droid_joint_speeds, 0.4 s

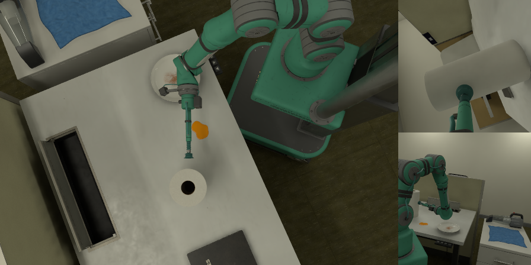R joints -29 13 52 94 62 106 -91, 304 484 146, -38 92 0, -19 -8 -98, 0. Torso joints 437. Camera 239 536 1329, 5 -12 -99, -93 -37 -1

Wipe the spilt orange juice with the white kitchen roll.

[-0.16, 0.03, -0.01, -0.02, 0.19, -0.08, 0.04, 1.00, 0.000]
